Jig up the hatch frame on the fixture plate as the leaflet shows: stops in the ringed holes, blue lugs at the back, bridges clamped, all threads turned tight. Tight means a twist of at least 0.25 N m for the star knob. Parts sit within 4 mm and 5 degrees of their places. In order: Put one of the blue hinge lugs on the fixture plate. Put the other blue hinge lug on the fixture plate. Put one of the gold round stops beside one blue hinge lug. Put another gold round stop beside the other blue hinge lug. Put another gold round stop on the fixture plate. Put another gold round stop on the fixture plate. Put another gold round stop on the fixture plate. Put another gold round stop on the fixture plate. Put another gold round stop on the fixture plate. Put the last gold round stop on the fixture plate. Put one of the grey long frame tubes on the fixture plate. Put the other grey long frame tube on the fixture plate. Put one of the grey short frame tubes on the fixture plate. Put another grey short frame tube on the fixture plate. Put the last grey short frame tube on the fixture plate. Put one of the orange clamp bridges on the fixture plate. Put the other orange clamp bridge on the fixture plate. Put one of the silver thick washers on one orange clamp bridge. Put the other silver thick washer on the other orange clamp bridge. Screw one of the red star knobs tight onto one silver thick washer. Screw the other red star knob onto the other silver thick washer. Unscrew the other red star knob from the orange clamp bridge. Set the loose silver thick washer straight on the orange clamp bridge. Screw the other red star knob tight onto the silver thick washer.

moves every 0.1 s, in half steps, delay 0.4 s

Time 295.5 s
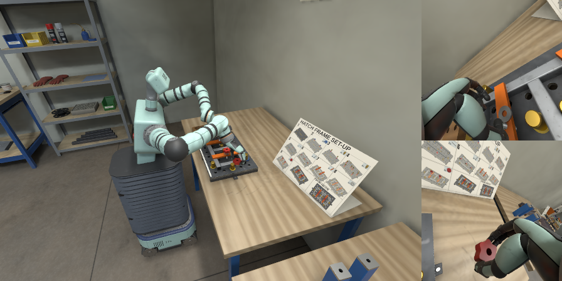C533 R520662452499600500577501436035t513514605i518561605m504561605e456609408 L503678533500600500422500438024t513486590i513435591m505464562e465612587

L497500502
Li500500501
Rt502515497m500495499 Lt500498501i500502501
Lt500496501i500504501
Lt501496500i501505500
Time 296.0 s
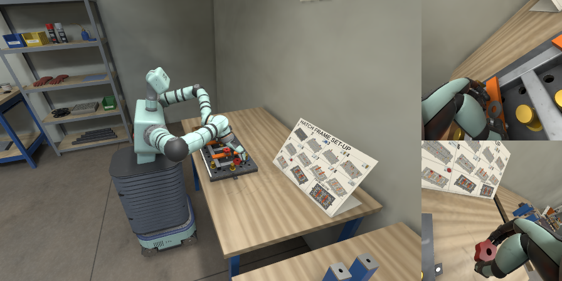C533 R520662452499600500577501436035t513514605i518561605m504561605e456609408 L503684533500600500422500438024t513486590i513435591m505464562e466616587

Li501505500
Li501505500
Lt500499500i500505500
Lt500498500i500505500
Lt500497500i500505500
Lt500496500i500504500
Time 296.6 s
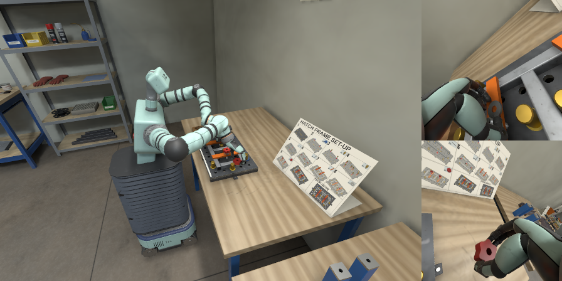C533 R520662452499600500577501436035t514514604i518561605m504561605e456609408 L504684533500600500422500438017t514482590i514440591m505464562e466616587

Lt500500499i500501500
Lt500497499i500503499m500500498
Lm500500497
Lt501496499i501504498
Lm500500497
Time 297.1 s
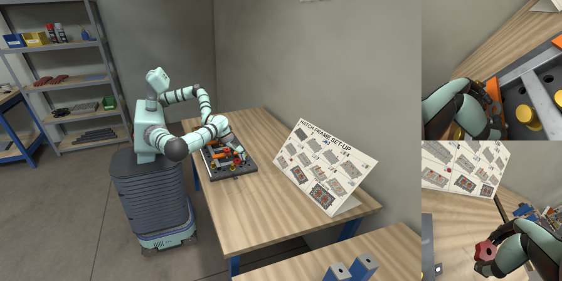C533 R520662452499600500577501436035t514514604i518561605m504561605e456609408 L503684533500600500422500438013t514480591i514445592m505464562e466616587

Lt500497499m500500497
hold
Lm500500497
hold
L499492503
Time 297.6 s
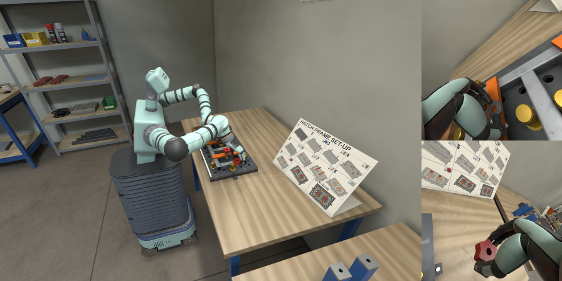C533 R520662452499600500577501436035t514514604i518561605m504561605e456609408 L503684533500600500422500438012t514479591i515445591m505463558e466616587

L499486503m500499498
L497480502
L496478500
L494480501
L492484502
